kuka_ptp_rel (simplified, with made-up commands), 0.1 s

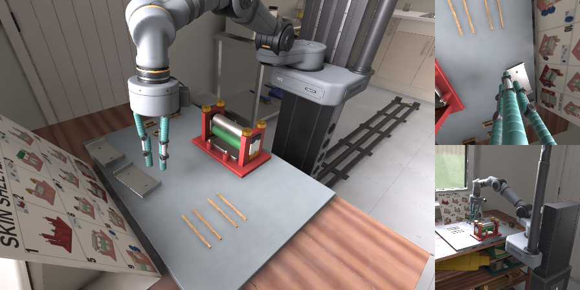R joints 15 -24 55 52 -21 78 -135, 726 53 86, 11 4 -99, 84 53 11, 26. Torso joints 744. Base. Camera 914 474 467, -54 -60 -60, -76 65 3

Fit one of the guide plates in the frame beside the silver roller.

PTP_REL {A1 -2.00, A2 2.20, A3 2.45, A4 -3.92, A5 -0.68, A6 1.47, A7 -3.14}
